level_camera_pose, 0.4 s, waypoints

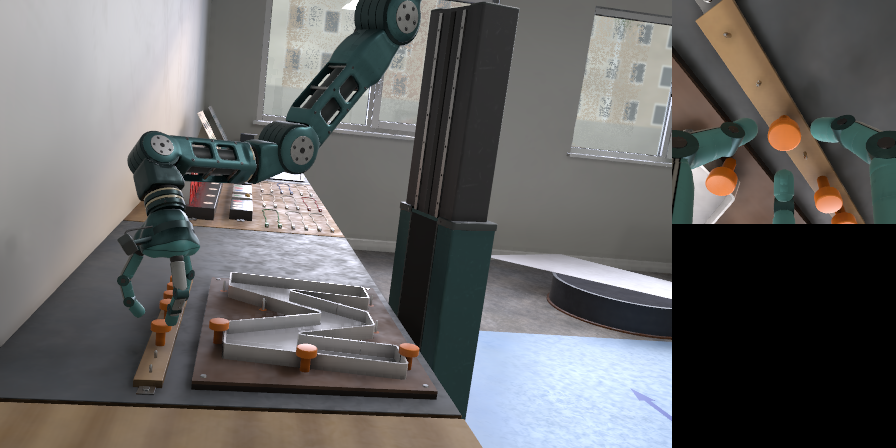R -236 351 979, 0 100 0, -61 0 79, 52, tips 0 -34 152, 30 17 152, -30 17 152. Base. Camera 422, 2 19 98, 99 -11 0
R441588495500600500439500579052t500500500i500500500m500500500 B500500500

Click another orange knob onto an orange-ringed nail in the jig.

R441589495500600500439500579046t500505500i496498500m503498500
